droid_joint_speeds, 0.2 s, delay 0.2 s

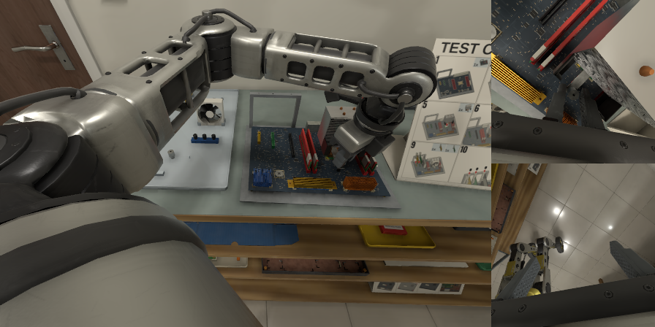R joints 150 -11 116 95 31 82 115, 334 -439 272, 0 0 -100, 0 -100 0, 110. L joints 95 33 -94 99 -101 93 142, 486 148 60, 19 18 -97, 96 -25 15, 22. Torso joints 357. Base. Head 46 45. Camera 96 59 373, 49 51 -70, 72 -69 0

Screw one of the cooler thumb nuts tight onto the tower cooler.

[0.00, 0.00, 0.00, 0.00, 0.00, 0.00, 0.00, 0.00, 0.00, -0.02, 0.00, 0.00, -0.01, 0.02, 0.14, 0.91, 0.000, 0.000, 0.000, 0.00, 0.00, 0.00]
